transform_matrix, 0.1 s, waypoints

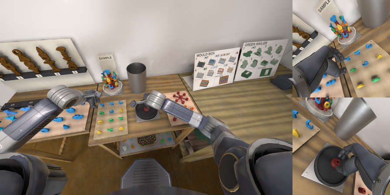R 467 -28 51, 0 0 -100, 99 13 0, 29, tips 15 25 124, 24 68 125, 7 69 125, -10 41 63, -22 39 59. L 455 278 113, 0 -1 -100, -99 -13 0, 25, tips 15 -27 125, 24 -67 126, 6 -67 126, -10 -40 66, -21 -39 59. Base. Head -3 52. Camera 109 -3 594, 62 -3 -79, -5 -100 0
right matrix: -0.134 0.991 0.001 0.467 0.991 0.134 0.000 -0.028 0.000 0.001 -1.000 0.051; gripper: 0.029; thumb: 0.015 0.025 0.124; index: 0.024 0.068 0.125; middle: 0.007 0.069 0.125; ring: -0.010 0.041 0.063; little: -0.022 0.039 0.059
left matrix: 0.130 -0.992 -0.004 0.455 -0.992 -0.130 -0.008 0.278 0.007 0.005 -1.000 0.113; gripper: 0.025; thumb: 0.015 -0.027 0.125; index: 0.024 -0.067 0.126; middle: 0.006 -0.067 0.126; ring: -0.010 -0.040 0.066; little: -0.021 -0.039 0.059
base: 0.000 0.000 0.000
head: -0.052 0.901

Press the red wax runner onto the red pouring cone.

right matrix: -0.126 0.992 -0.001 0.472 0.992 0.126 0.003 -0.043 0.003 -0.001 -1.000 0.060; index: 0.024 0.067 0.125; ring: -0.010 0.041 0.064; little: -0.021 0.039 0.058
left gripper: 0.026; thumb: 0.015 -0.026 0.125; middle: 0.007 -0.067 0.125; little: -0.021 -0.039 0.060
